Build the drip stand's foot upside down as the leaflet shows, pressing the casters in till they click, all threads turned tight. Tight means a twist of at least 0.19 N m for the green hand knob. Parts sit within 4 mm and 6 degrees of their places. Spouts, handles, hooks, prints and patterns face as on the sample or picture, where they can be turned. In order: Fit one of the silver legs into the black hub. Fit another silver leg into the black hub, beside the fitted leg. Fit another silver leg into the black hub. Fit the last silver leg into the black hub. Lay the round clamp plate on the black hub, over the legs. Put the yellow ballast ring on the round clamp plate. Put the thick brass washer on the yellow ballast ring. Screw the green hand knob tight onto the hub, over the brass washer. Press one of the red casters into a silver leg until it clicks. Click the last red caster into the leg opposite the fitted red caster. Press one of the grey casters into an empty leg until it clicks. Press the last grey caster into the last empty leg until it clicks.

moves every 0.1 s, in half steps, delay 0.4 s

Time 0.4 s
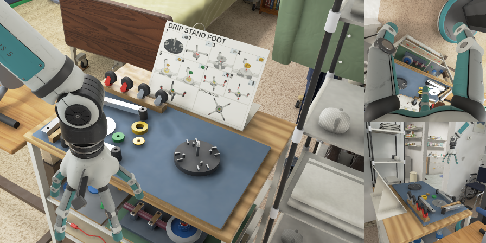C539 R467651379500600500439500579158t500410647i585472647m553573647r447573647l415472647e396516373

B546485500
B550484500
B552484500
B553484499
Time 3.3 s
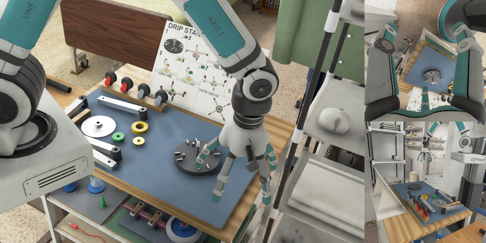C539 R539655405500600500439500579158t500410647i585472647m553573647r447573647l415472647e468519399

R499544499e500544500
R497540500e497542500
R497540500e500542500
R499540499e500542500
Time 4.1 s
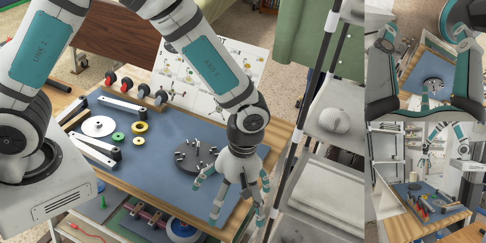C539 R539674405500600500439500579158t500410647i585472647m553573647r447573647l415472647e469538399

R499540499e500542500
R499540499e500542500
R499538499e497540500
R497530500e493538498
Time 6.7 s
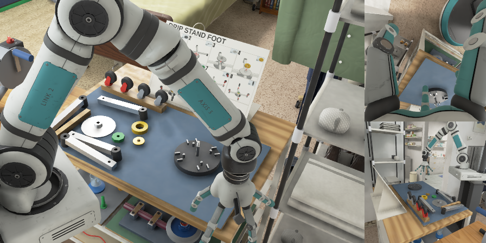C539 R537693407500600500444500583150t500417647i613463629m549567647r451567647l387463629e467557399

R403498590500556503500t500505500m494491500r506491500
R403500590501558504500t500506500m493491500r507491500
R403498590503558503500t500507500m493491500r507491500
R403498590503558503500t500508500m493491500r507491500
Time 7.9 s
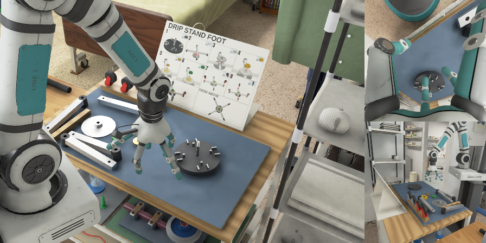C539 R481692461497600502553500585082t500444647i613463629m527537647r473537647l387463629e442550412

R405498591506558503500t500511499m496495499r504495499
R405498591504558502500t500511499m496495499r504495499
R403498593504558502500t500511500
R403498593506556503500t500512500m498497500r502497500
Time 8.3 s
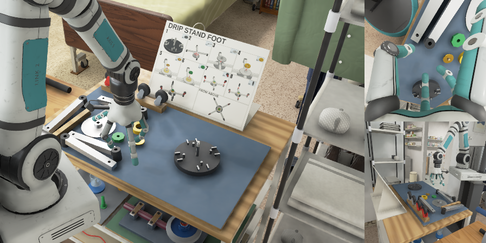C539 R461692481497600505584500555055t500457647i613463629m519526647r481526647l387463629e437551418

R405498591506556503500t500503499i499500501m497496499r503496499l501500501
R405498591504558502500t500515492i497501503m491487493r509487493l503501503
R403500593504558502500t500502500i500501500m500500501r500500501l500501500
R405504591504556502500t500506498i500501500m498497498r502497498l500501500
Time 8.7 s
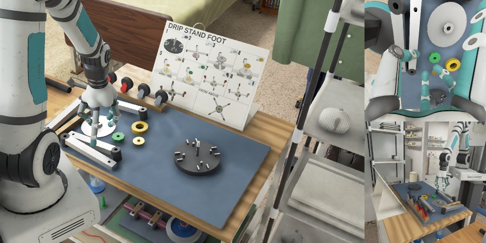C539 R441692500500600508599499516039t500470647i613463629m515521646r485521646l387463629e432554428

R415516582504552502500t500511496i498501502m495493496r505493496l502501502
R430526568503544500500t500497503i502499498m503504502r497504502l498499498
R453526544503530500500t500495504i504498496l496498496
R477518522503516500500t500491505i503498496l496498496
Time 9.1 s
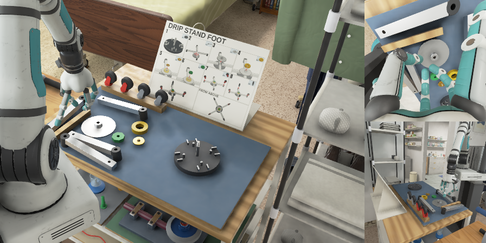C539 R420693520503599510597499474026t500477644i611465631m512516645r488516645l389465631e424560441

R491508505
Ri502499498
R501498499501500501500i502500498
hold
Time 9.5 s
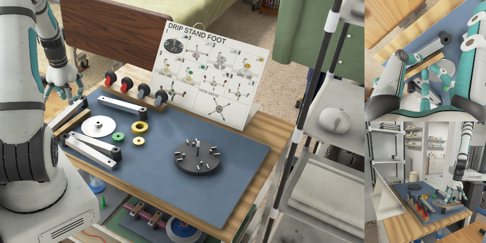C539 R409698531506599510588499452030t500476646i612464630m513519646r487519646l388464630e418567450

Ri502500498
R500498497
hold
R500496497
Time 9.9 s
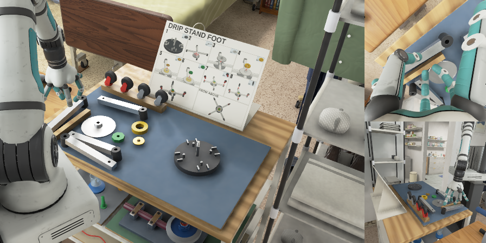C539 R409699531506599510587500451033t500475647i612464630m514520647r486520647l387463629e418567451

R499496496
hold
R500496497
hold
hold
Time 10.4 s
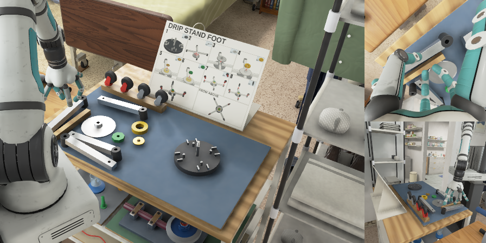C539 R409698531506599510587500452033t500475647i613464629m514520647r486520647l387463629e418567450

R501504499t500498500m502502500r499502500
R503512497499500499500
R504524499r499502500
R503534500r499501500
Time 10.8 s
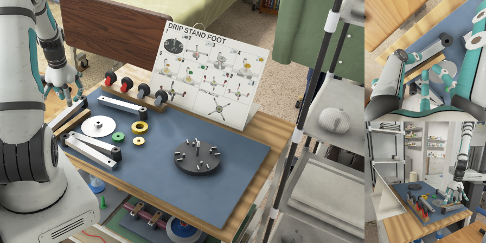C539 R409698531506599510587500452033t500475647i613464629m514520647r486520647l387463629e418567450

R503538503
R503536503t500502500m499498500r501498500
R503528500t500506500m496495500r503495500
R503516497t500509500m494493500r505492500
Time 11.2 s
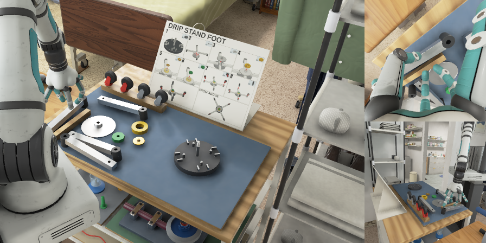C539 R410703531506599509588499452037t500473647i613464629m516522647r485522647l387463629e418569453

R500506497t500511500m493491500r507491500
R500500497t500503498m498497498r502497498l500501500
Rt500517488i496501504m492487490r508488490l502501502
Rt500529476i494502505m485478480r515478480l505502504
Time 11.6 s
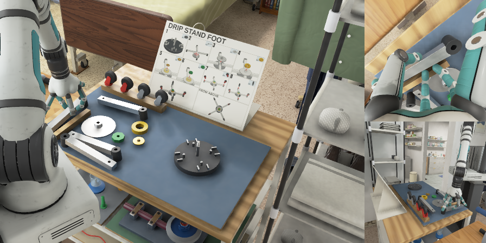C539 R410710532506599509587499452029t500478647i613464629m513518647r487518647l387463629e417573457

R500492500t500535471m483474477r517474477l506502505
R500480497i494502505r515475480l507502505
R500456497i494502505m487473480r513473480l505501503
R504434496500498500500t500533474i494502505m488473480l502500502
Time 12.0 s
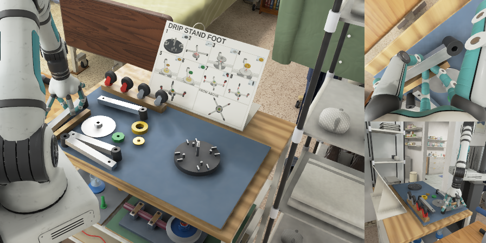C539 R410710532506599509587499452021t500481646i610464631m509516645r491516645l390465632e417573457

R520416495500494500500i494502504r512473480
R543410493499490501500i494502504m489472480r512472480
R575412490497484503500i494502504l500500499
R602422487496480501500i494502504r511472480l502501501
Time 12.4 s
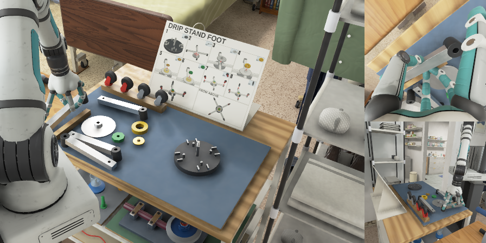C539 R410702532506599510588499452020t500482645i603467637m507516644r492516644l402468641e418569453

R619444484496476501500m490472480l504501502
R624468483496474501500t500533473r510472480l506502504
R627486483494472500500
R627494483494472500500
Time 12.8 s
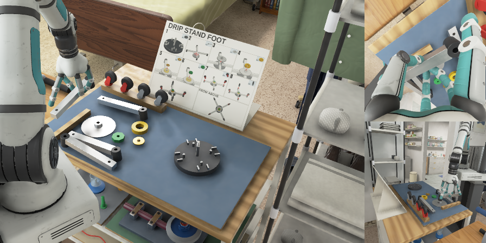C539 R425684530504600509592500462020t500482645i596469642m508516644r492516644l401468640e426561443

R625498482494472500500m491472481r509471480
R624498483496474501500
R624496483497474500500
R625496482496474498500m492471481r509471480l499500499
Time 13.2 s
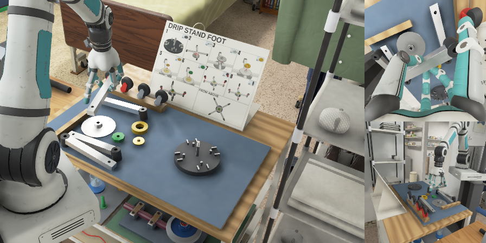C539 R452680527501600506598500481020t500482645i594470644m508516644r492516644l406469644e436560440

R624500483496472498500
R624508483496472498500
R621522483496474498500m493471481r508471480l502501501
R614540484494476497500
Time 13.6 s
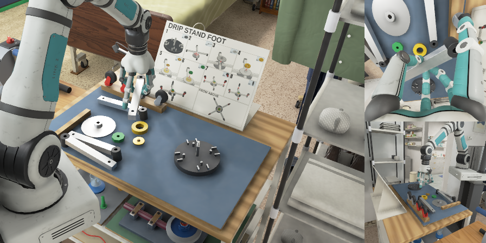C539 R479680523500600503600500501020t500482645i594470644m508516644r492516644l407470644e446563442

R588558486496480498500m494471481r507471481l503501501
R560566491499486499500
R528562495
R509552497500498497500m494471482r506471481l501500501
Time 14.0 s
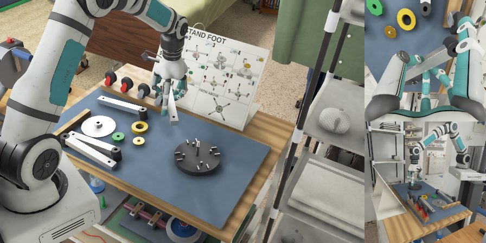C539 R505686520500600499598500520020t500481645i594470644m508515644r492515644l408470644e459570446

R500532497
R500514497
R500502497m495471482r505471482l501500500
hold
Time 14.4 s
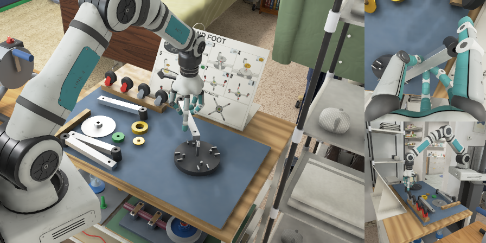C539 R513700519500600498596500526020t500481645i594470644m508515644r492515644l410471645e465578451

hold
Rm496471482r504471481
R497500500500500503500
R496502504498500504500
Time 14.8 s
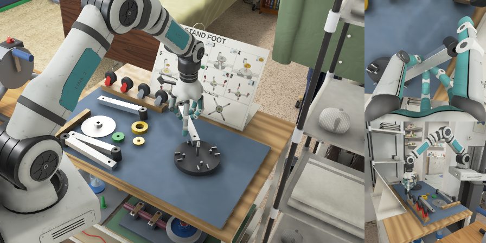C539 R513702519501600498596500526020t500481645i594470644m508515644r491515644l411471645e466579452

R496504504498500504500t500534472m497471482r503471482
R497506503
R499506499
R502506496m498471483
R502506493
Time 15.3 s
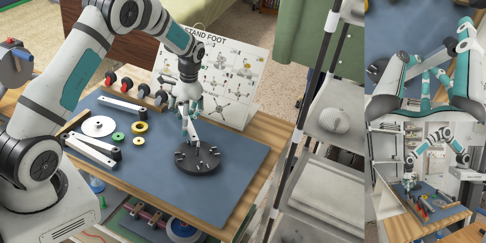C539 R513703520499600497596502527020t500481645i594470644m508515644r491515644l411471645e467581453

R502506493m499471483r502471482
R500506494
R499506499
R499506501t500535472m499471483r501470483
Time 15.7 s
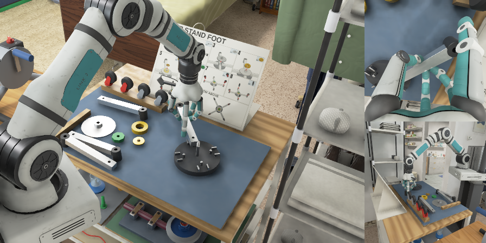C539 R513705520498600497596502526020t500481645i594470644m509515645r491515644l411471645e467582453

R500506500
R499506499
R499506499m500471483r500470483
hold
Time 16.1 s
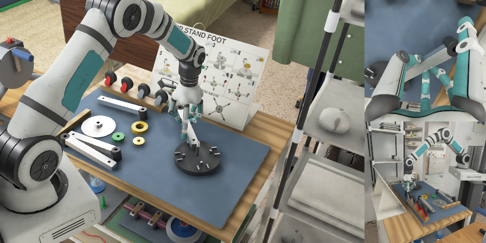C539 R513707520498600497596503527020t500481645i594470644m509515645r491515644l411471645e468583454

hold
Rm501471484
hold
Rt500522486m498483491r503483491
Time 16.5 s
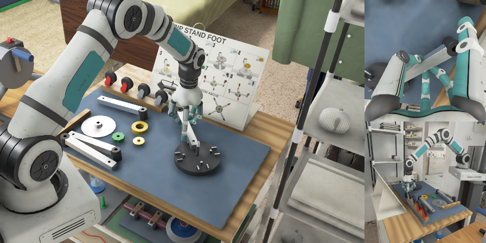C539 R513709520498600497596502527020t500481645i594470644m509515644r491515645l411471645e468584455

Rt500502499m500498499r500498499
R499496499t500499500m501500500r499500500
Rm501501500r499501500
R499492499t500500499
R499486496m501500500r499500500
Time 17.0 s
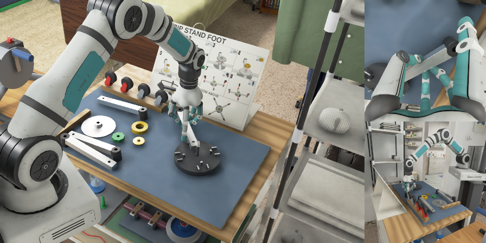C539 R513709520498600497596502527022t500479646i594470644m509515645r491515645l411471645e468584455

R499474496t500498499m503502499r498502499
R500454497t500498499r497502499
R496440498500498500500t500497500i502499499m503503500r497503500l497499499
R486442502500494500500t500498501i510497493m503503501r497503501l488496493
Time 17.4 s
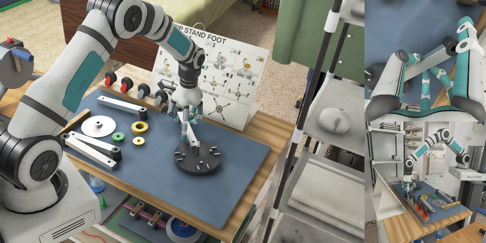C539 R512707520498600497596502527025t500478645i594470644m510517645r490517645l411471645e468583454

R467458512500486500500t500498502i514495490m503503502r497503502l487496492
R440476523499476499500i513496491m503502502l484495489
R414492534499466499500t500499501i510497492l488496491
R398496540499458499500i506498494l491497493
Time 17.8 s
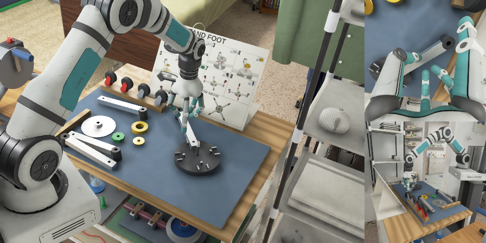C539 R511697521498600498596502528032t500475645i596469642m513519644r487520645l407470644e465578451

R390496543499456499500l494498495
R387498543499456499500l496499497
R388500544501456499500l497499498
R388502544501454499500i506498494
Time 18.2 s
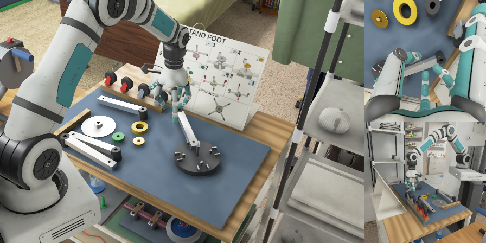C539 R495694528500600496587502550036t500474647i609465633m515521646r485521646l392465633e456575453

R395510540499458499500
R410524535499464499500
R434528526501474499500i504499496
R460522513501484501500i504499496
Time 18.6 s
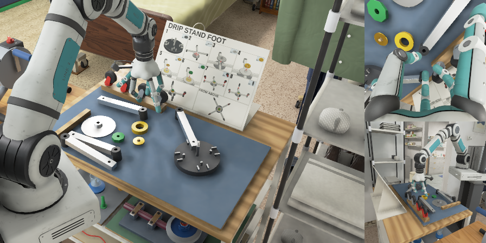C539 R471694538503600497565500576036t500474647i608465633m515521646r485521646l387463629e445575458

R483510505501492501500
hold
hold
hold
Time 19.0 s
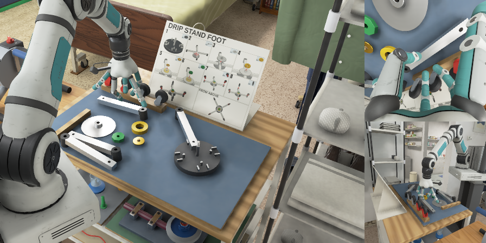C539 R456700544505600497549500587036t500474647i610464632m515521646r485521646l388464630e439579463

R500502497
R500510497501500499500
R500522497
R500530497
R502536496503500500500
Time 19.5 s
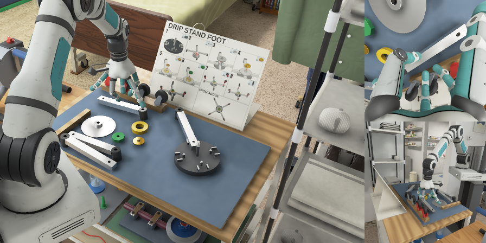C539 R455701544505600497548500588036t500474647i611464631m515521646r485521646l388464630e439580463

R502536496t500502500i502499498m499499500r500499500
R502526496t500505500m497496500r502496500
R500514497t500509500m495493500r504494500
R500504497t500511500m494491500r506491500
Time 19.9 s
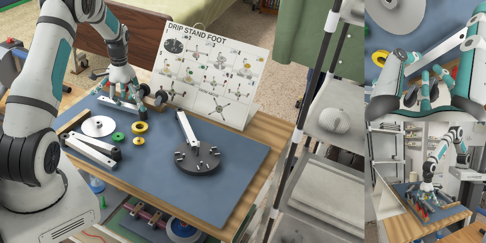C539 R456707544505600498548499588036t500474647i611464631m515521646r485521646l388464630e439582465

R500500497t500503498m498498499r502497499
Rt500516489i500500499m492488491r508489492l501500501
R502498496t500529476i497501502m485478480r515479481l504501503
R507490493500498500500t500535471i495502504m482474476r518474477l507502506
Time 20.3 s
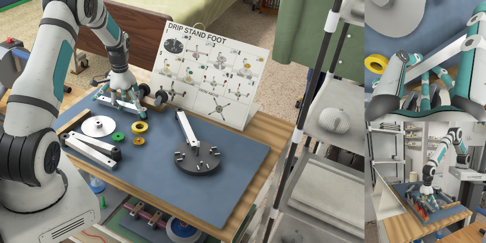C539 R456711544505600499548499588025t500480648i610464631m512517648r488517648l388464630e439584467

R519478488500496500500t500533473i495502504m485474479r514475480l507502505
R546454473501490501500t500533473i497501503m487473480r512474481l506502505
R574428459501484501500t500533474i498500501m488473480l506502505
R598418447500480503500m489472480l506502504
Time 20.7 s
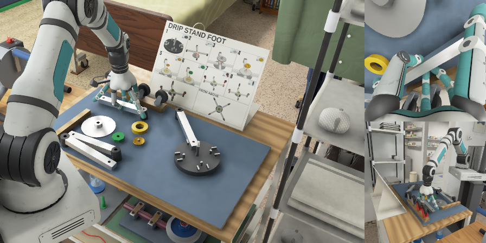C539 R457711544505600498547499588020t500482645i605466636m508516644r492516644l392465633e440584466

R610426439500476503500i499500501r511473481
R617450438500474503500i496501503l502501502
R618474436500474503500m490472480r510473481l504502502
R618490436500476503500i499501501l505502503
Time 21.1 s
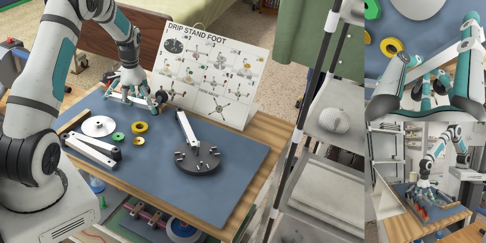C539 R471699536504600500537499593020t500482645i600467640m507516644r492516644l399467639e446575458

R615496436500476503500t500533473i502500499m490471480l503501502
R615496436500474503500r509472481l504501502
R615496436500474503500
R617496438500474503500m491471480l501500501
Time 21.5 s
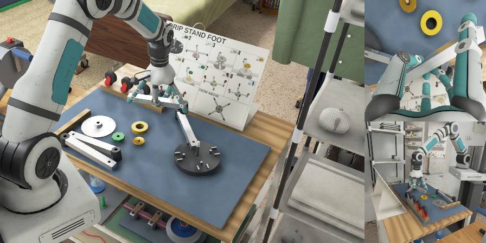C539 R496692523501600501519499598020t500482645i597468642m508516644r492516644l404469642e456571449

R617498438500474503500r508472481l502501501
R617498438500474503500
R615496436499476501500m492471480l499500499
R608496440499476501500r507472481l500500499
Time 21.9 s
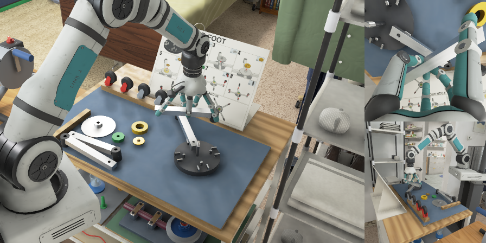C539 R521692510498600501500499600019t500482645i599468641m508516644r492516644l408470644e468573444

R597500445500478500500m493471481l501500500
R569508460500484500500
R540518476500492500500
R517532489500496500500m494471481r506472482l502501501
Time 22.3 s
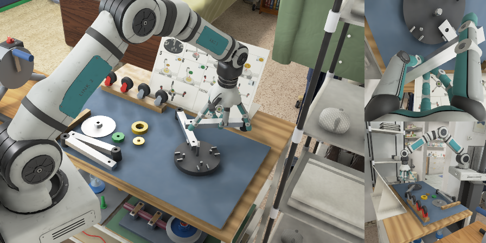C539 R545692497495600500482500598020t500482645i599468641m508516644r492516644l408470644e480580440

R504542496
R499534499
R499518499m495470481r505472482
R499506499
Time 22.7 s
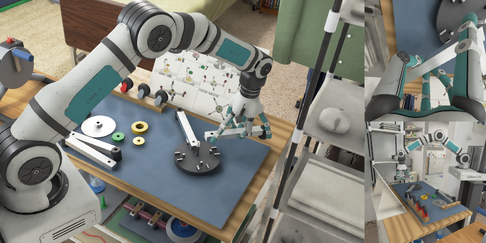C539 R556698491494600499474499596020t500482645i599468641m508516644r492516644l410471645e487586439

hold
Rm496470482r504471483
hold
hold
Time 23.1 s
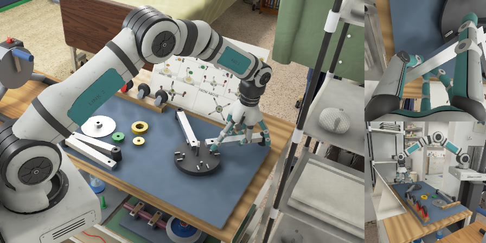C539 R556702492495600499474499597020t500482645i599468641m508515644r492516644l411471645e488589440

R500500494499500499500
R502504493496500498500m497470482r503472483
R500508494496500498500
R500508497
R499506499m498470482r502471483
R499506499
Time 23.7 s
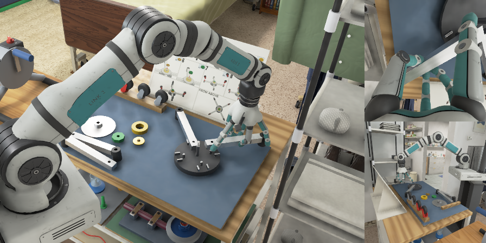C539 R556703491495600498474500597019t500481645i599468641m508515644r492515644l411471645e488589440

R496506498
R496506501m499470482r501471483
R496506501
R499506499
